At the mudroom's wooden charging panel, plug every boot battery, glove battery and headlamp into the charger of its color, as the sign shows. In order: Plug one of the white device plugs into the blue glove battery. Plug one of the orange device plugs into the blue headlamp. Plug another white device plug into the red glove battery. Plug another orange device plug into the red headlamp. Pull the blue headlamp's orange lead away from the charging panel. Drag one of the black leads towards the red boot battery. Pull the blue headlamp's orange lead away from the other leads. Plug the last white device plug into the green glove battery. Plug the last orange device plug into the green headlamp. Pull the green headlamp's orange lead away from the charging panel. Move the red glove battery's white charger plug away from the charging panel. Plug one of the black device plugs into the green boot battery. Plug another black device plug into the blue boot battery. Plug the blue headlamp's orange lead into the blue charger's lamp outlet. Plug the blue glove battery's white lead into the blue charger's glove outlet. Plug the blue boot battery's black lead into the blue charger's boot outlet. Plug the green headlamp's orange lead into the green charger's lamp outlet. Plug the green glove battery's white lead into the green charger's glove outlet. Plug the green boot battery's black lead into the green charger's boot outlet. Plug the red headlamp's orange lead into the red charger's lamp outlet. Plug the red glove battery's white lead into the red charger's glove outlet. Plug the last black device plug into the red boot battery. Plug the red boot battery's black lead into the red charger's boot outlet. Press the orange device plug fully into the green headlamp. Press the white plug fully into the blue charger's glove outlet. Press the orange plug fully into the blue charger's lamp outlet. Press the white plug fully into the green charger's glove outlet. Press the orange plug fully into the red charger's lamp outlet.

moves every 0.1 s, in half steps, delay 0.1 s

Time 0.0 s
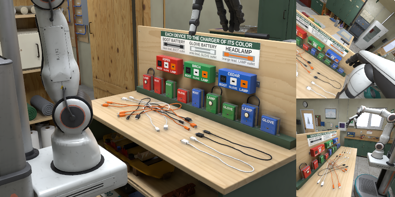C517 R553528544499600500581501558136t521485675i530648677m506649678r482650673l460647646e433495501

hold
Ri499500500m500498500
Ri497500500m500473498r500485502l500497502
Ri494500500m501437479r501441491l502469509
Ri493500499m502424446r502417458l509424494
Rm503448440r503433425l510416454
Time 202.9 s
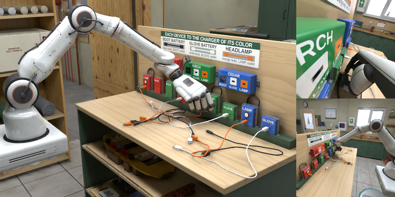C517 R562628617534592518554497416000t525560655i526584657m509564589r486561579l469559572e437521592

R507492507501502498500
R510492507
R512492508
R512492508
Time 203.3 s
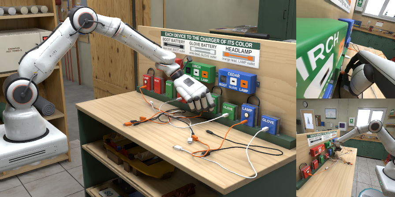C517 R562628618534592518552497415000t524561655i526584657m509564589r486561579l469559572e437522592

R513492509
R513492509t506531478i506470480
R514494512
hold
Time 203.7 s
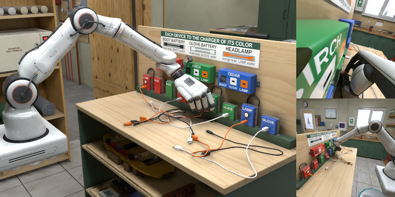C517 R563628618535592518552497415000t522561655i525584657m509564589r486561579l469559572e438523593

hold
R502494504
R499494502t506524485i505476486
R497494501t502509495i502491496
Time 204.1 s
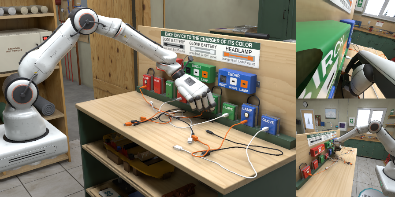C517 R564628618535592518552497415000t522561655i525585657m509564589r486561579l469559572e438522592

Rt500499500i500501500l500500501
Rt500499500l500500501
Rt500498500i500502500l501500500
Rt500497500i500502500l501500500
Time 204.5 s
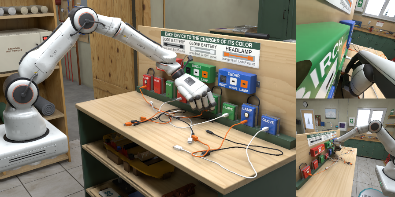C517 R564627619535592518552497415000t522560655i525586658m509564589r485561579l468559572e437522592

Rt500492500i499505500m500499503r500499502l501499501
Rt501490500i499504499m500499508l500500504
Ri499502499m500498510r500497508l501498505
Rt501496499i500498499m499499510r500498505l501497508
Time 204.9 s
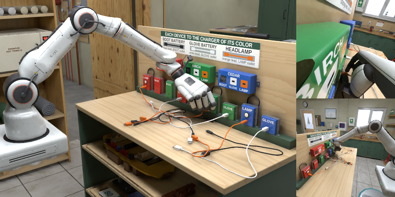C517 R563627619535592518553497415005t523550655i524591657m510562595r486560581l468559575e437522592

Ri501496500m499500507r500498509l501498505
Rt501499500i501495500m500500503r500499507l500501504
Rm500500503r500499506l501500502
Rl501500502
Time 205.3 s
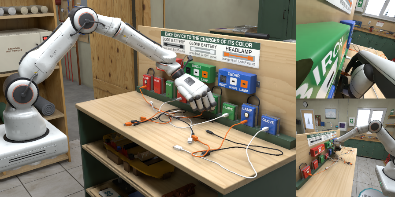C517 R563627619535592518553497415005t524548655i525587657m509561603r486557592l469557582e437522592

Ri500498500
R498498496l501499502
R491502482505496496500i500498499
R484506470512494493500i500498499
